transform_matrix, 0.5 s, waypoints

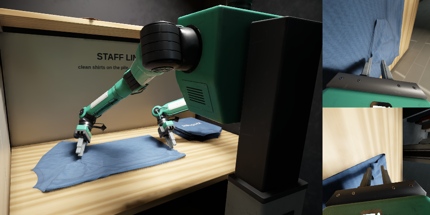R 496 -47 44, -71 -8 -70, -70 -8 71, 28. L 563 425 47, -64 31 -71, -64 30 71, 28. Base. Camera -488 525 493, 87 -44 -21, -44 -90 4
right matrix: 0.115 -0.698 -0.707 0.496 -0.993 -0.084 -0.078 -0.047 -0.005 0.711 -0.703 0.044; gripper: 0.028
left matrix: -0.431 -0.639 -0.638 0.563 -0.902 0.303 0.306 0.425 -0.002 0.707 -0.707 0.047; gripper: 0.028
base: 0.000 0.000 0.000

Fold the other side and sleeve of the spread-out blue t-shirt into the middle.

right matrix: 0.115 -0.697 -0.708 0.529 -0.993 -0.084 -0.078 -0.044 -0.005 0.712 -0.702 0.106; gripper: 0.035
left matrix: -0.430 -0.639 -0.638 0.592 -0.903 0.303 0.305 0.410 -0.001 0.707 -0.707 0.109; gripper: 0.035
